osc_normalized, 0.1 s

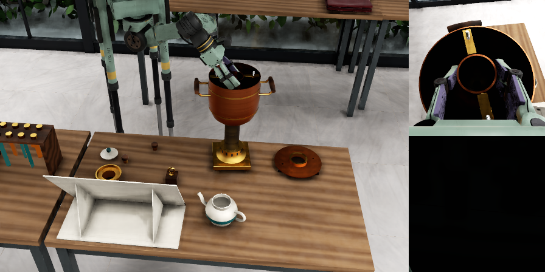R 841 211 395, 34 56 -76, 85 -53 -1, 65. Base. Camera 2072 -328 1243, -73 25 -64, 33 94 0

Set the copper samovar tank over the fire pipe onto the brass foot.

[-0.001, 0.003, -0.082, 0.000, 0.000, 0.000, 0.07, 0.000, 0.000, 0.000]
